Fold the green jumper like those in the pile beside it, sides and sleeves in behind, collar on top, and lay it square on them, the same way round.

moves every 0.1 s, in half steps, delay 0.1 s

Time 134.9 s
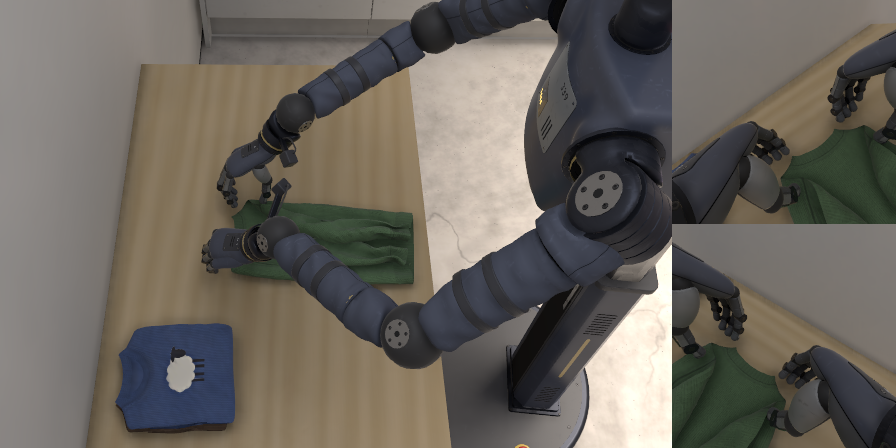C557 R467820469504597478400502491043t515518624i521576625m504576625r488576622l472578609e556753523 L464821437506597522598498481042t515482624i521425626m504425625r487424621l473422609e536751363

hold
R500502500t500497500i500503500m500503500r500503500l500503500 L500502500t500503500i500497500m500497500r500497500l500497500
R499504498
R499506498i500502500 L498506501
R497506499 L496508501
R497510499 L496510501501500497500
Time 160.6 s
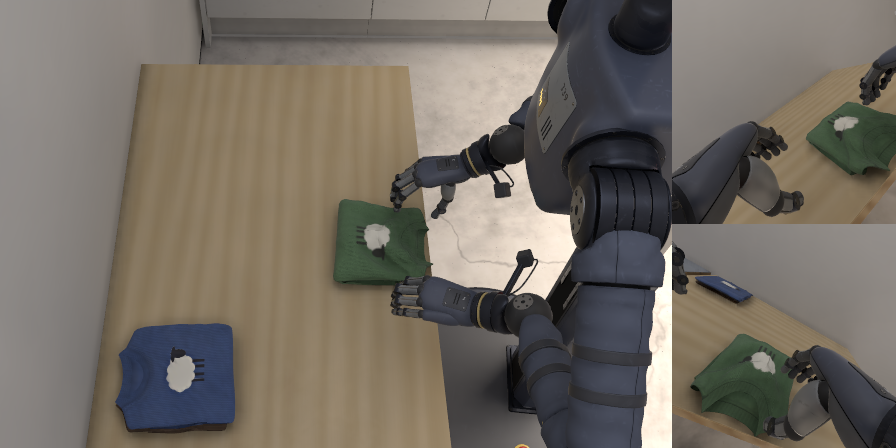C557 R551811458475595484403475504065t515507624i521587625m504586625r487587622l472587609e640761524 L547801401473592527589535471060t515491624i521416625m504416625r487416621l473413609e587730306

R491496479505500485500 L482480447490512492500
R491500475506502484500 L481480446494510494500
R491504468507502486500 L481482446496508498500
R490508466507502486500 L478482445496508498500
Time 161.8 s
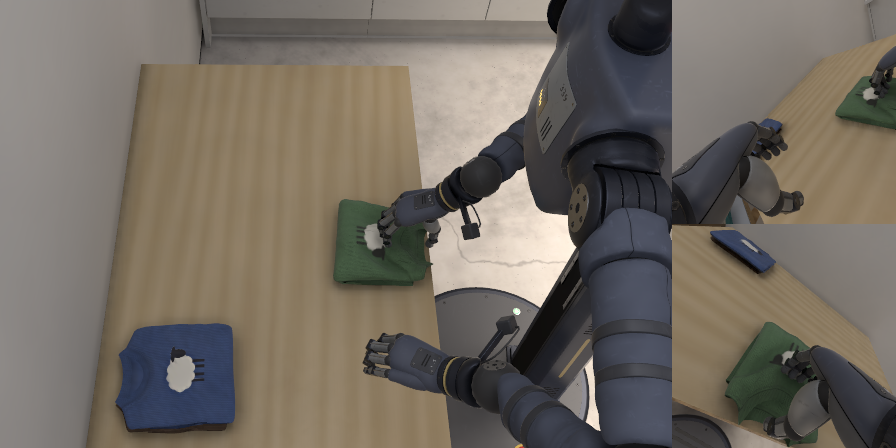C557 R548820445500600497400500505065t515507624i521587625m504586625r487587622l472587609e628772505 L536794370482596520585526455060t515491624i521416625m504416625r487416621l473413609e585696297

L499500498
R500500500
hold
L501500502
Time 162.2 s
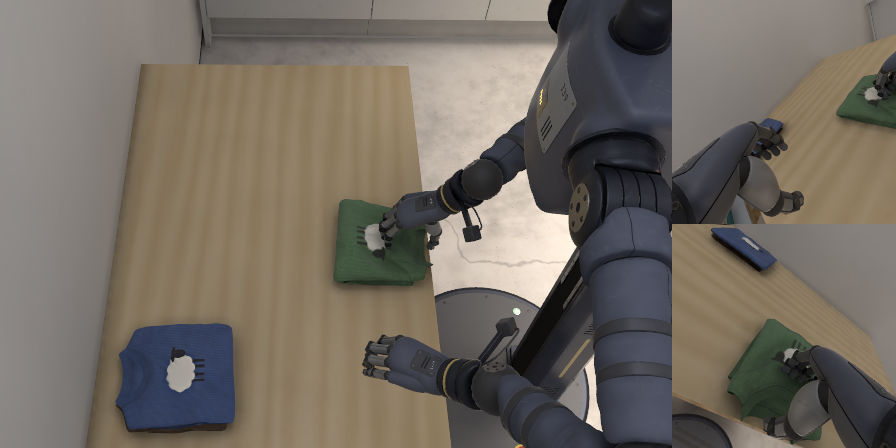C557 R548821445500600497400500505065t515507624i521587625m504586625r487587622l472587609e628772505 L536794370482596520585526455060t515491624i521416625m504416625r487416621l473413609e585695297

Rt500496500i500504500m500504500r500504500l500505499
R500494500502502499500t500488500i500512500m500513500r500512500l500512496
R497486499502504499500t500485499i500513500m500516500r500513500l500514495
R493480500502508499500t500488499i500509500r500511499l500510495
R491476501503512501500r500507499
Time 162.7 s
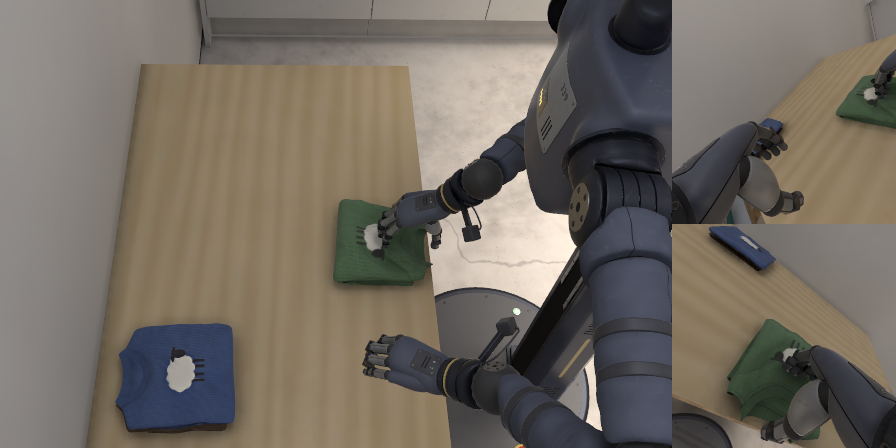C557 R548819445500600497400500507091t515494624i521599625m504600625r487599622l472600605e628772503 L536793370482596520585526455060t515491624i521416625m504416625r487416621l473413609e585696297

R489476502504516499500i500503500r500504500e486506483
R486482504504522499500e472508487
R482488505502524499500e478508478
R483494504500526500500e491506468
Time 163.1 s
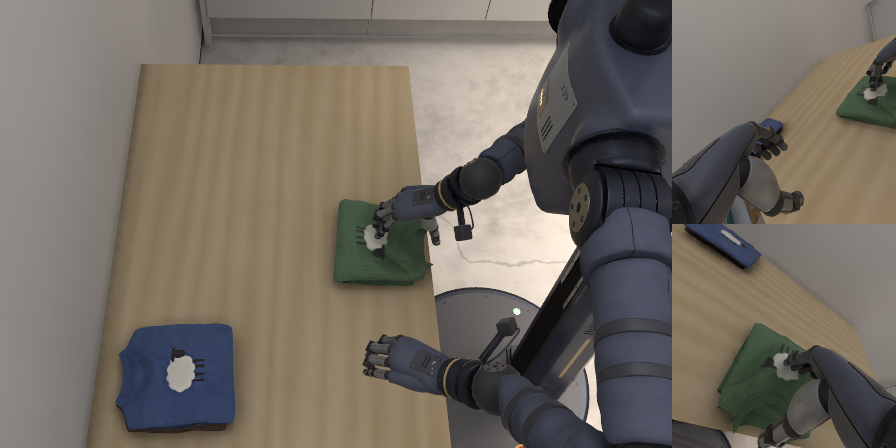C557 R545815446500600500402500521096t515490624i521603625m504603625r487604622l473599605e625773499 L536793370482596520585526455060t515491624i521416625m504416625r487416621l473413609e585696297

R483496504500526500500
R483496504500526500500
R480496506500526500500e479504475
R480498506500526500500e467506486
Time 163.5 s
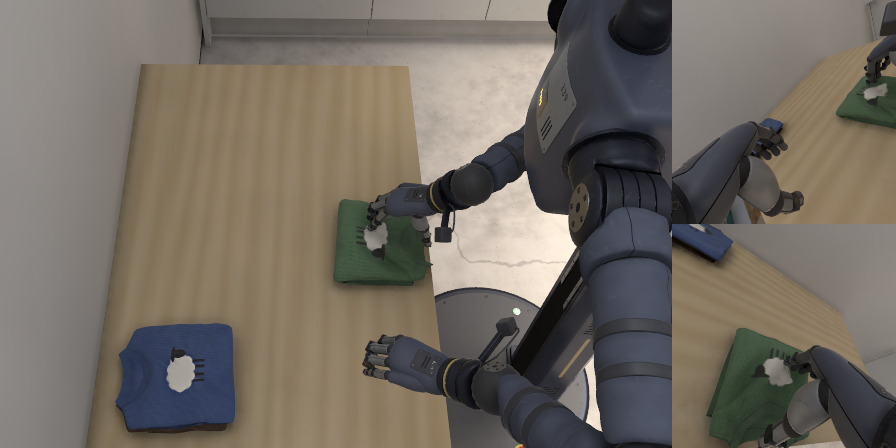C557 R541814447500600499408501540096t515490624i521603625m504603625r487604622l473599605e622774492 L536793370482596520585526455060t515491624i521416625m504416625r487416621l473413609e585696297

R480498506500526500500e472506480
R482498505500526500500e482504469
R485498503502526499500e485502467
R489500502502526499500e479502475
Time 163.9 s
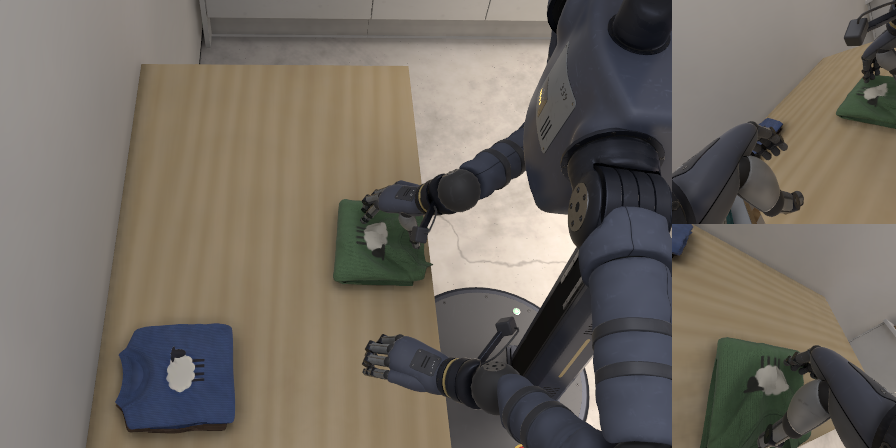C557 R537814448500600499418501558096t515490624i521603625m504603625r487604622l473599605e618775486 L536794370482596520585526455060t515491624i521416625m504416625r487416621l473413609e585696297

R488506500500526500500e471502488
R487514499500526500500e463504495
R490522499500526500500e463504495
R493524500500524500500e467502498
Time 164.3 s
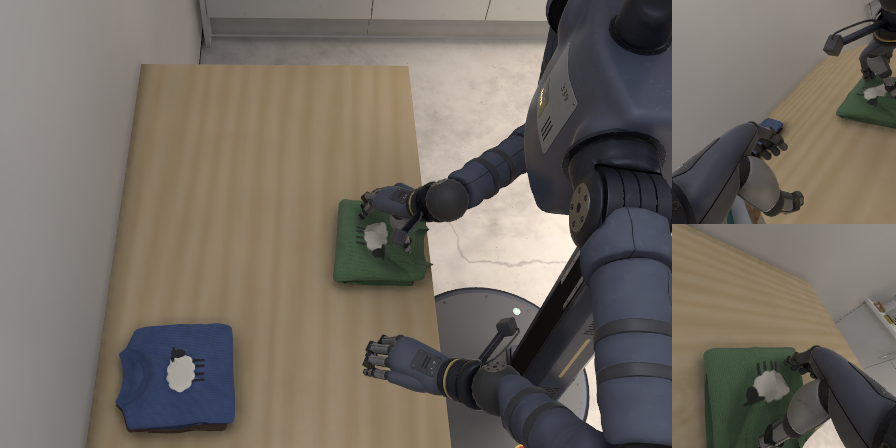C557 R535816448501600500432501573096t515490624i521603625m504603625r487604622l473599605e611776484 L536794370482596520585526455060t515491624i521416625m504416625r487416621l473413609e585696297

R497526499500516500500e472502504
R500528500e484502505
R501522502500502500500e495500503
R500514500
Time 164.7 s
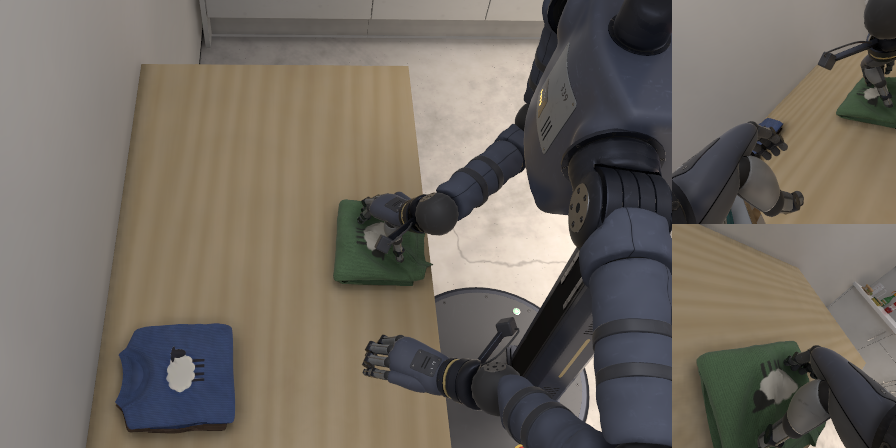C557 R534822448500600500439500579096t515490624i521603625m504603625r487604622l473599605e607776485 L536794370482596520585526455060t515491624i521416625m504416625r487416621l473413609e585696297

R500508500
hold
hold
hold
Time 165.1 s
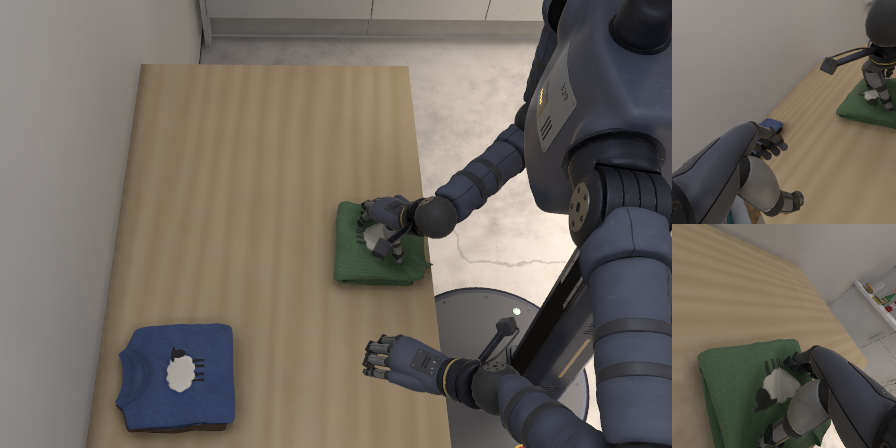C557 R534823448500600500439500580096t515490624i521603625m504603625r487604622l473599605e607776485 L536794370482596520585526455060t515491624i521416625m504416625r487416621l473413609e585696297

hold
hold
hold
R500502500
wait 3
R500502500
hold
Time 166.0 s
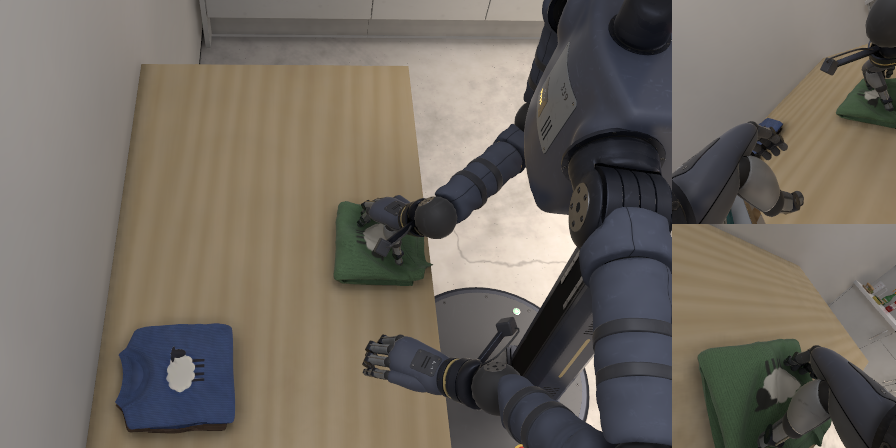C557 R534823448500600500439500579096t515490624i521603625m504603625r487604622l473599605e607776485 L536794370482596520585526455060t515491624i521416625m504416625r487416621l473413609e585696297

hold
hold
R500502500
hold
hold
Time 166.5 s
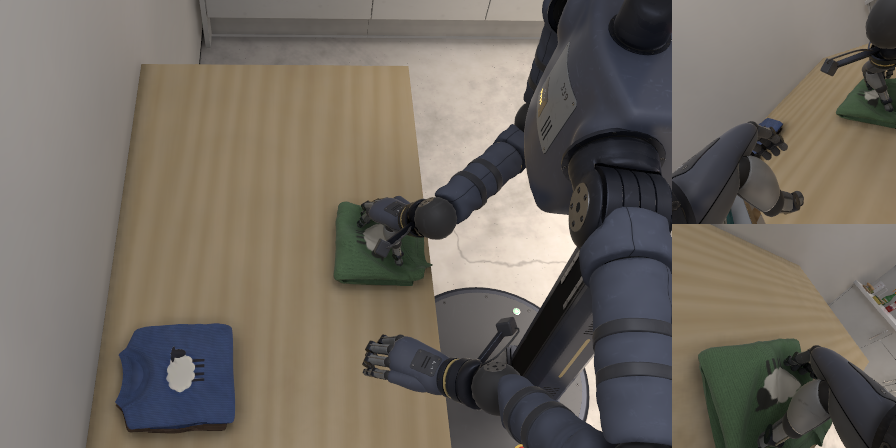C557 R534824448500600500439500579096t515490624i521603625m504603625r487604622l473599605e607776485 L536794370482596520585526455060t515491624i521416625m504416625r487416621l473413609e585696297

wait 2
R501502502499500498500
R499504503498500497500
R499506503495500496500
hold
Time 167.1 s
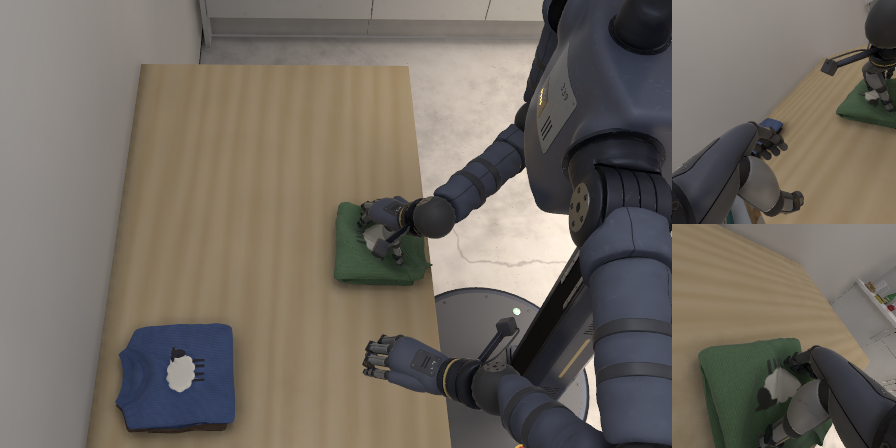C557 R534824448502600498439503579096t515490624i521603625m504603625r487604622l473599605e607776485 L536794370482596520585526455060t515491624i521416625m504416625r487416621l473413609e585696297

R500504500
R500504500
R500504500i500499500
hold
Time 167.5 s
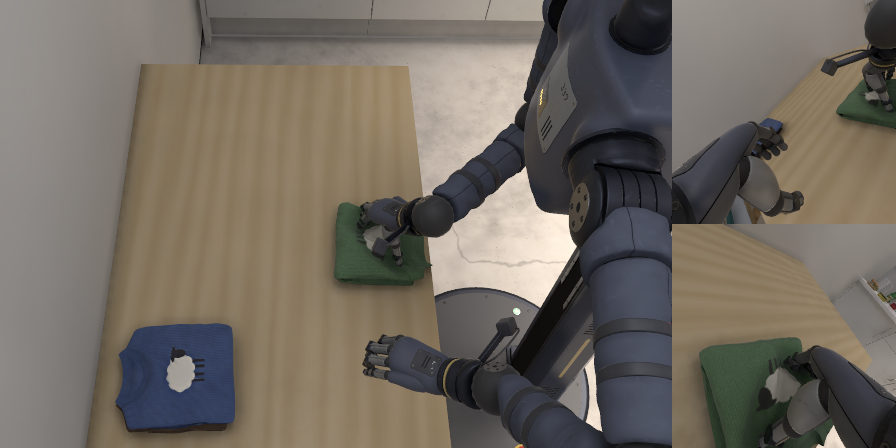C557 R534825448502600498439503579096t515490624i521603625m504603625r487604622l473599605e607776485 L536793370482596520585526455060t515491624i521416625m504416625r487416621l473413609e585696297

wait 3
Rm500501500
R500504500
hold
hold
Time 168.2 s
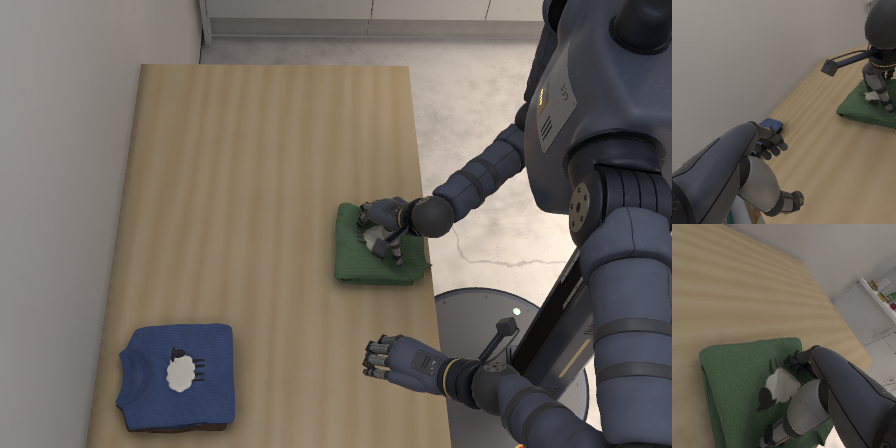C557 R534825448502600498439503579096t515490624i521604625m504604626r487604622l473599605e607776485 L536793370482596520585526455060t515491624i521416625m504416625r487416621l473413609e585696297

Rm501501501
Ri499499501
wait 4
Ri500499500
hold
Rt501501500
Rm500500499
hold
Ri500498500
Ri500497501
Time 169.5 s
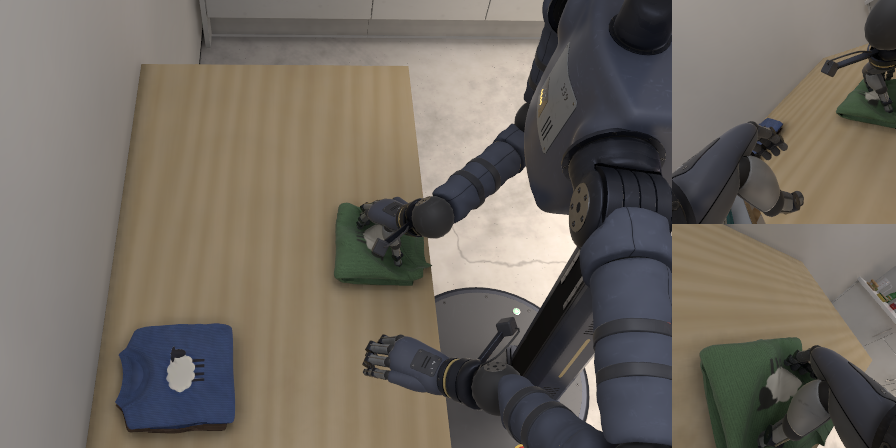C557 R534825448502600498439503579096t515491624i521603625m504603625r487604622l473599605e607776485 L536793370482596520585526455060t515491624i521416625m504416625r487416621l473413609e585696297

Rt500502500i500496501
Rt501504501i500494502
R500502500500500500500i500494502
R502504499504498502500i500493502m500501501
R501504497505496504500t500501500
R499504498505494504500
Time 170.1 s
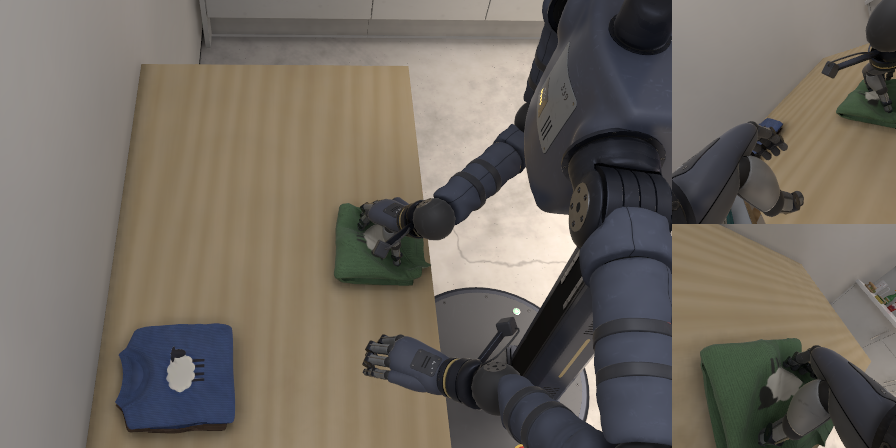C557 R534825448500600500438500579092t516494624i521599626m504604626r487604622l473599605e607776485 L536793370482596520585526455060t515491624i521416625m504416625r487416621l473413609e585696297

R496504498502490503500
R492502498501484502500
R488502496500480500500
R484502494500480500500m499500500
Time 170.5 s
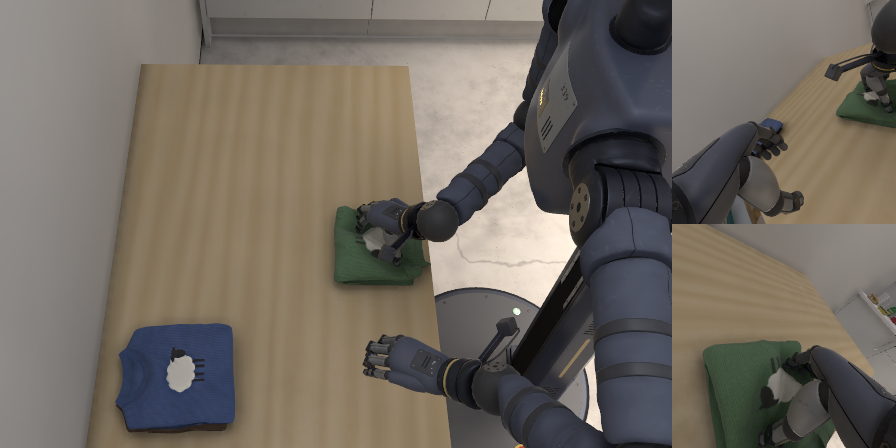C557 R532825447498600502431498572092t516493624i520596627m504604626r487604622l473599605e606776488 L536793370482596520585526455060t515491624i521416625m504416625r487416621l473413609e585696297

R482502495500480500500i501499500
R481502493500480500500t500502500i501500500
R481502493499480498500m500499499
R483502492499480498500
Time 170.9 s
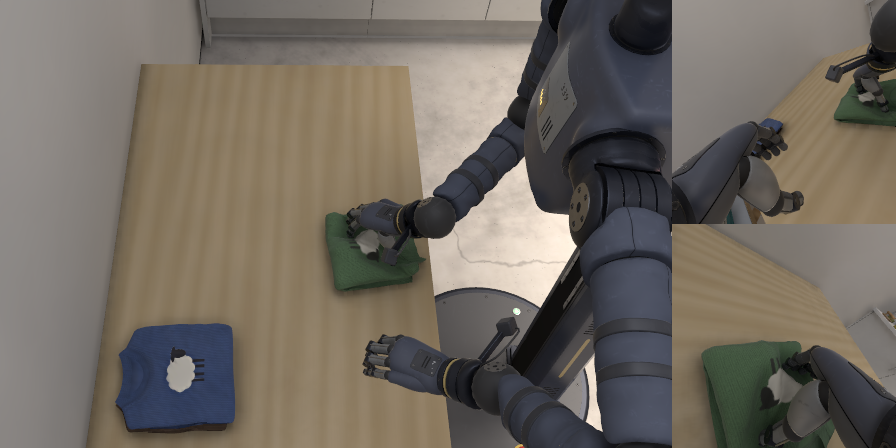C557 R528825446499600502421498561092t515494624i521597627m503604626r487604622l473599605e603776491 L536793370482596520585526455060t515491624i521416625m504416625r487416621l473413609e585696297

R486502493498480501500i501500500
R487502494498480501500
R488502496500478500500
R489502495500478500500i501501500
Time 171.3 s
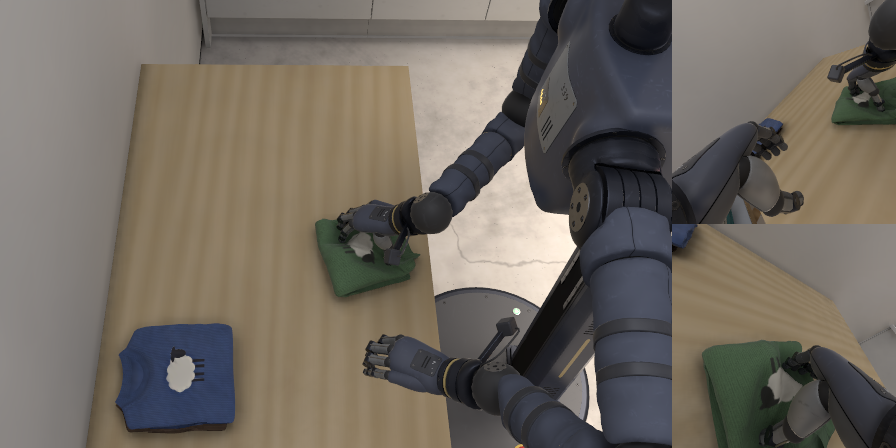C557 R526825444498600501413498548091t515494624i521597627m504603625r487604622l473600605e601776494 L536793370482596520585526455060t515491624i521416625m504416625r487416621l473413609e585696297

R489502495500478500500e485498524
R490502492500478500500e484498523
R488502493500478500500e485498522
R489502495499480498500
